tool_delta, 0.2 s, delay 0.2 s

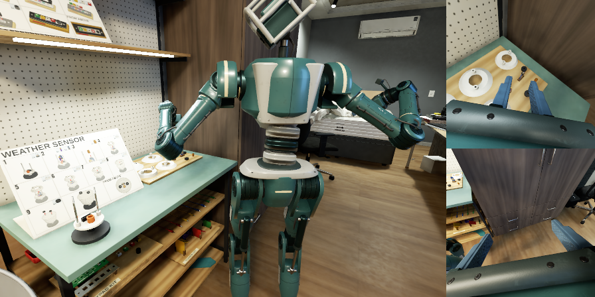R 700 162 1170, -52 53 67, 68 -22 70, 110. L -270 288 1236, -2 64 77, 100 0 3, 32. Base. Camera 504, 0 31 95, 100 -1 0

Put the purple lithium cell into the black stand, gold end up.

L447484566500500500500
